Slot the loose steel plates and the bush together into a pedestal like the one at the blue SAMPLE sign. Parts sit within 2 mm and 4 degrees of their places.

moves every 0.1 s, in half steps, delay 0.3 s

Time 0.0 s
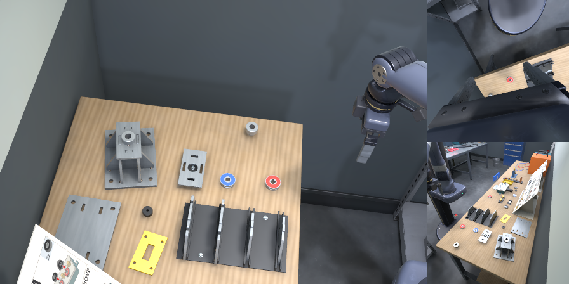C554 R599766446500600501481501402110e635673379

hold
B504500501
B516499505
B531498509
B543497512
B552497515
B555497516
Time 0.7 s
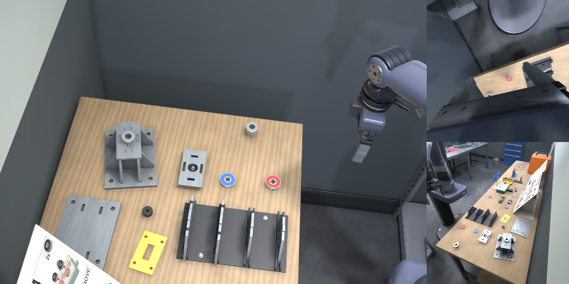C554 R591766447500600501482501402110e628673380

B556497516
B550497515
B539497512
B527498508
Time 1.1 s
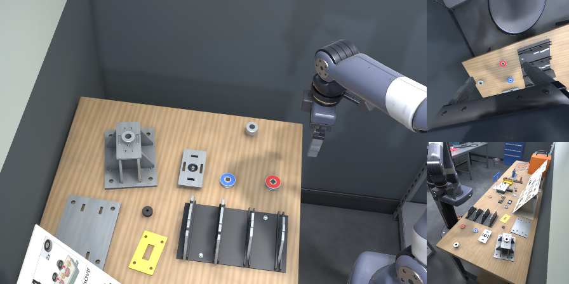C554 R564766450500600501487501401110e604673385

B512499503
hold
hold
R490506487500514500460 B501500500
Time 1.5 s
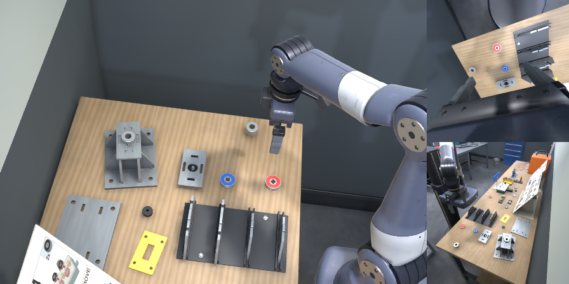C554 R549767451500600501489501401110e592673386

R480514475500530500460
R478516471500536500460
R481516470500536500460
R481514473500536500460
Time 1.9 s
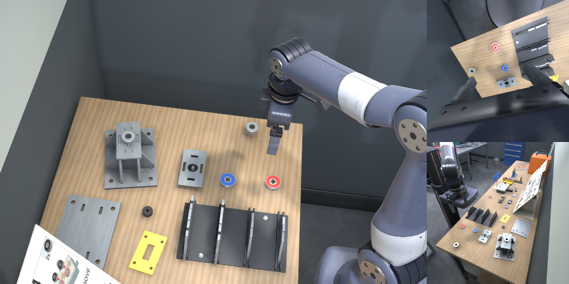C554 R547768448500600501478501402097e591673386

R481514473500536500460
R481514473499536502460
R481516473499534502464
R481516473500536500500
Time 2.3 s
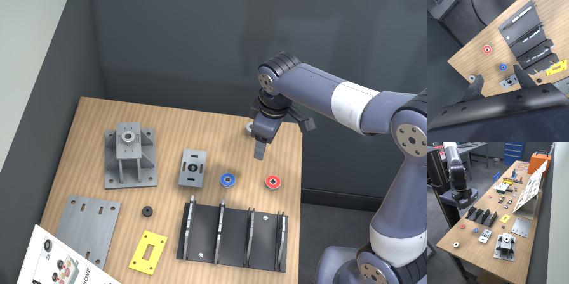C554 R543771442500600501452501412064e590673385

R481514473500536500500
R481514473499534502500
R481514473499534502500
R478516471500536500500
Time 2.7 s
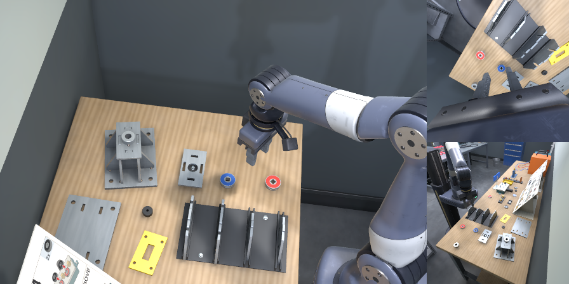C554 R538775436500600501430501428028e589673384

R478518468500536500500
R477518465500536500500
R476518466500536500500
R478516468500534500500
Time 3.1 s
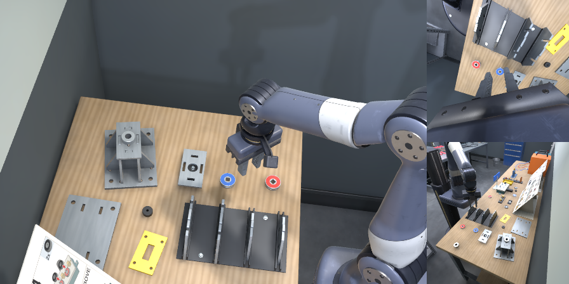C554 R534778430500600501414500449028e587673384

R479516469499534502500
R479516469499536502500
R479516472500536500500
R480518475500536500500
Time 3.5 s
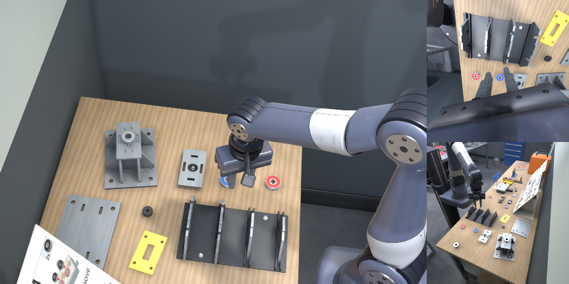C554 R528782423500600501403500474028e584674384

R484520476500534500500
R486522480500528500500
R489526482500522500500
R492526488
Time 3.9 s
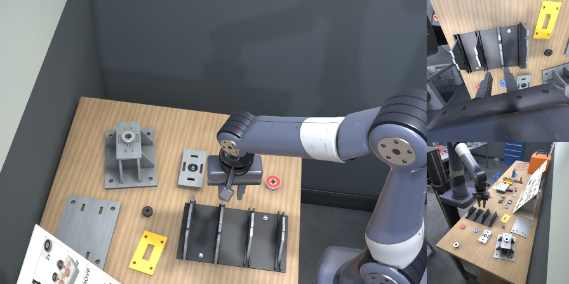C554 R524787417500600501400500502028e580675384

R497522495
R500514497499500502500
R500506500
hold
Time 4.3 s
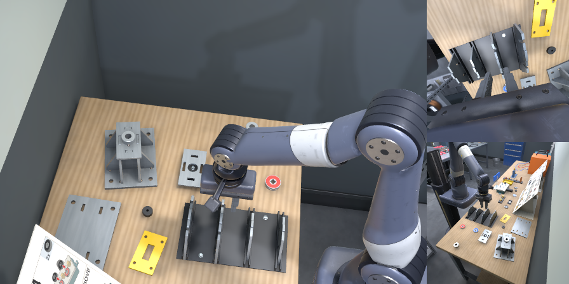C554 R522792414501600501401500511028e576676385

hold
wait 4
R503498500
hold
hold
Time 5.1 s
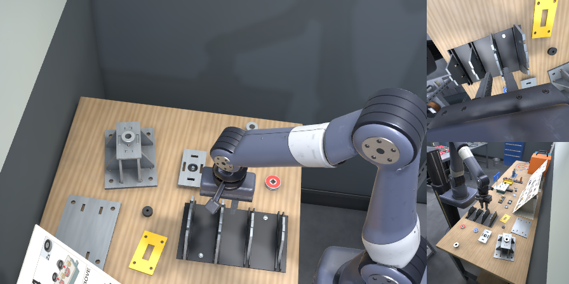C554 R522793414500600500401500511028e576676385

R500500500
R500504500
R500528494
R499552492
R500564494
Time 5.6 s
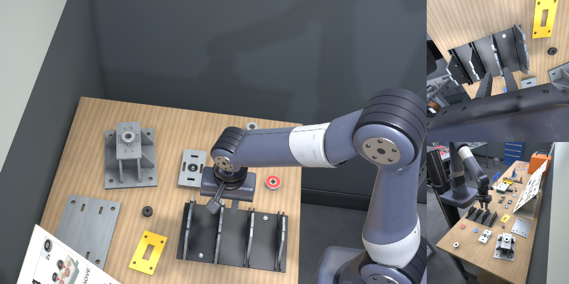C554 R522793414500600500401500511028e576676385

R501562498
R500548500
R501532498
R501514498
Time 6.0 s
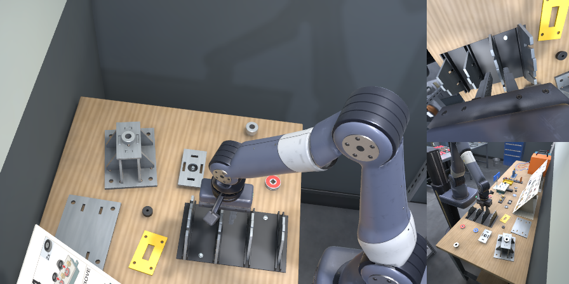C554 R522806413500600500401500511028e567680389

hold
hold
R502498501500498500472
hold
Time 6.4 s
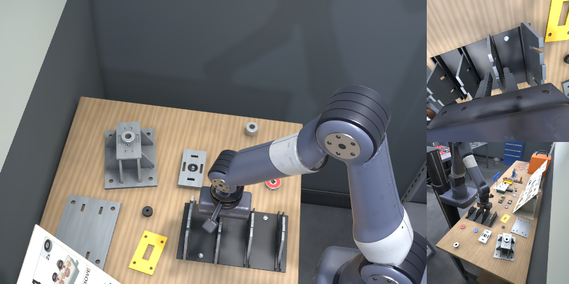C554 R522810413500600500401500511028e564682391

R502500501500500500500
hold
R504500498
hold
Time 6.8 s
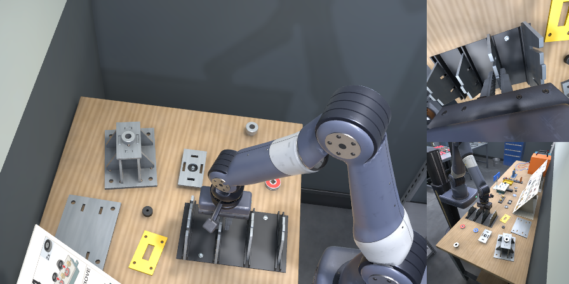C554 R521810413500600500401500511007e564682391

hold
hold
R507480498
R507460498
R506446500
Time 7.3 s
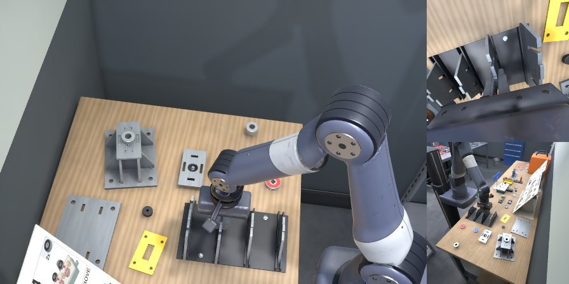C554 R521810413499600500401499511006e564682391

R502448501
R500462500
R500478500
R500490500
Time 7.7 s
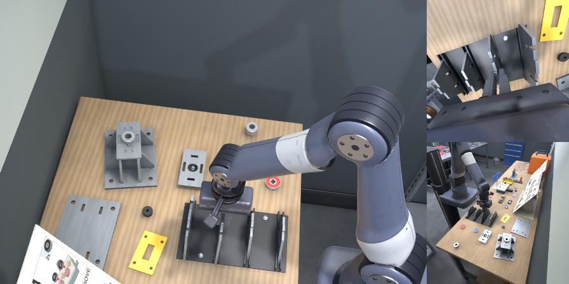C554 R522802413499600500401499511009e571678387

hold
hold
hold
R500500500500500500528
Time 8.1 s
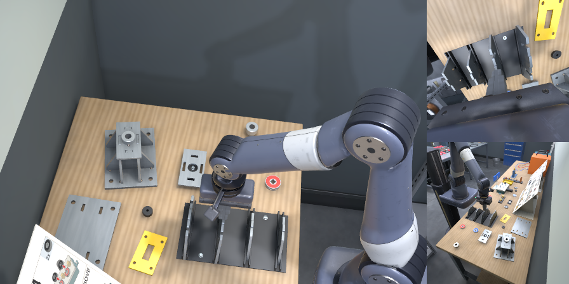C554 R522797413500600500401500511000e573677386

hold
hold
hold
hold
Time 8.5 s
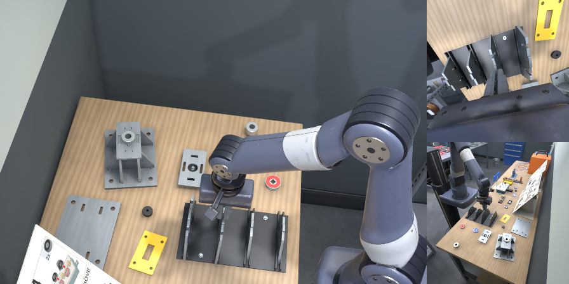C554 R521798413500600500401500511013e572677386

hold
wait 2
R499520502
R496540502
R496550502
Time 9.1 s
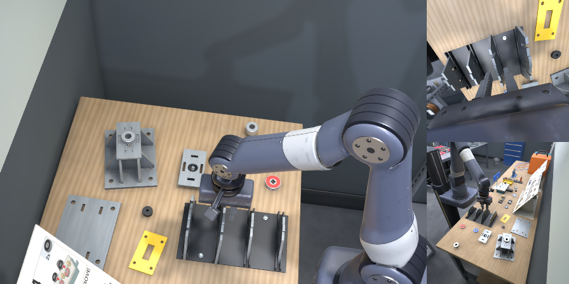C554 R521798413500600500401500511028e572677386

R500546500
R501536498
R500522500
hold
